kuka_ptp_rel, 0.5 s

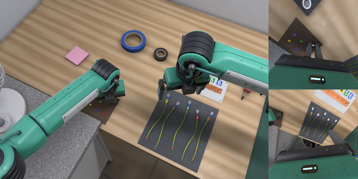R joints 91 30 -82 92 -89 99 -118, 621 -117 198, 0 0 -100, 0 -100 0, 110. L joints 84 19 -99 66 -91 78 -132, 713 101 13, -1 0 -100, 0 -100 0, 12. Torso joints 685. Camera 337 72 819, 45 -8 -89, -16 -99 0

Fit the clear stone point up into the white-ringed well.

L: PTP_REL {A1 0.03, A2 0.19, A3 -0.05, A4 0.43, A5 -0.33, A6 -0.39, A7 0.31}
L: GRIP(8.9)
